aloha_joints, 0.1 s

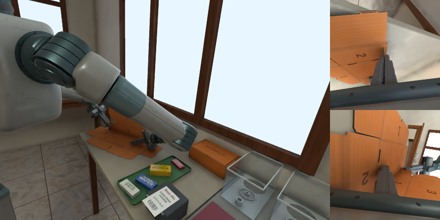R joints 43 40 -77 76 137 -46 -11, 564 -92 14, 0 90 -43, 0 43 90, 0. L joints 56 46 -84 87 102 -38 -63, 633 167 43, 18 -65 -74, 98 14 12, 2. Torso joints 778. Base. Camera -207 -639 556, 87 38 -31, 42 -91 7
[0.982, 0.809, -1.467, 1.517, 1.775, -0.659, -1.100, 0.02, 0.757, 0.696, -1.341, 1.324, 2.386, -0.803, -0.195, 0.00, 0.778, 0.000, 0.000, 0.000]

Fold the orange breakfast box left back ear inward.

[1.001, 0.826, -1.516, 1.592, 1.584, -0.581, -1.086, 0.00, 0.763, 0.685, -1.371, 1.313, 2.351, -0.774, -0.173, 0.00, 0.776, 0.000, 0.000, 0.000]
